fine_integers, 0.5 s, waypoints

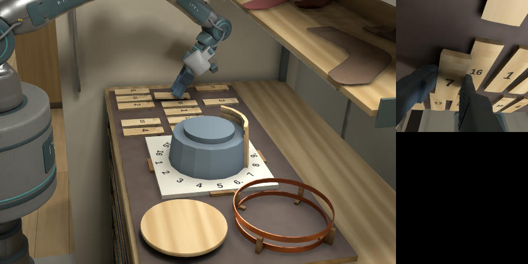R 544 276 48, -50 -17 -85, 2 -98 18, 37. Base. Camera 347 -1234 701, 16 87 -46, 99 -15 5
54430,27633,4846,28585,-405,-7743,3711,0,0,0

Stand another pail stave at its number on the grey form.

45531,15745,8125,24693,-7543,-10081,2713,-3,0,2
